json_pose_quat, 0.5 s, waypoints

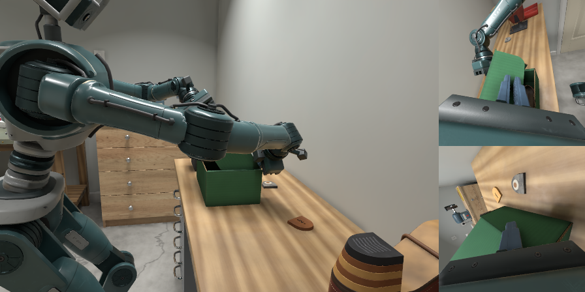R 582 -73 97, 3 77 -63, -3 -63 -77, 0. L 436 -25 223, 25 -81 -52, -81 12 -58, 9. Base. Camera 176 -849 387, 32 91 -25, 95 -32 3
{"right": {"position": [0.582, -0.073, 0.097], "rotation": [0.428, -0.903, 0.021, -0.006], "gripper": 0.000}, "left": {"position": [0.436, -0.025, 0.223], "rotation": [0.125, 0.466, -0.738, 0.472], "gripper": 0.009}, "base": [0.000, 0.000, 0.000]}

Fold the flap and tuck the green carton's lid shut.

{"right": {"position": [0.582, -0.072, 0.097], "rotation": [0.428, -0.903, 0.020, -0.005]}, "left": {"position": [0.440, -0.026, 0.237], "rotation": [0.124, 0.466, -0.738, 0.472], "gripper": 0.026}}
